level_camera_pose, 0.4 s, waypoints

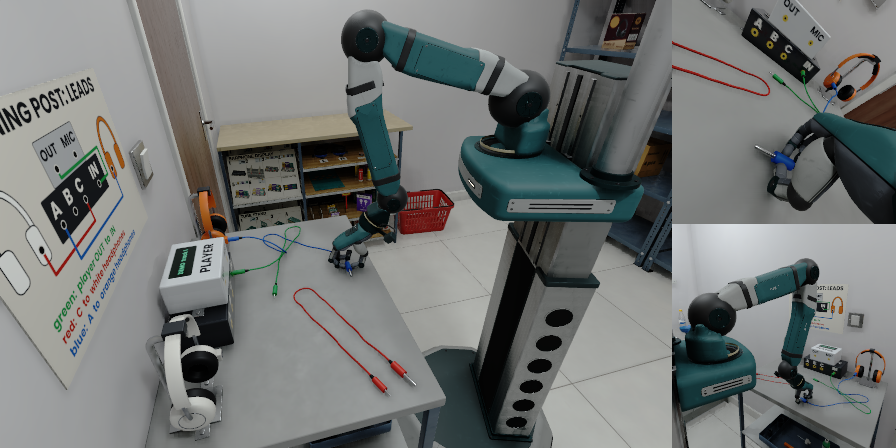R 10 596 752, 0 100 -3, -100 0 7, 4, tips 18 32 106, 18 60 108, 6 44 69. Base. Camera 594, -2 51 86, 100 4 0
R502649438500600497400500507004t500500500i500500500m500500500 B500500500

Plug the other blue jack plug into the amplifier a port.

R502649438487595472410500544005t500498500i500498499m500500503 B500500501
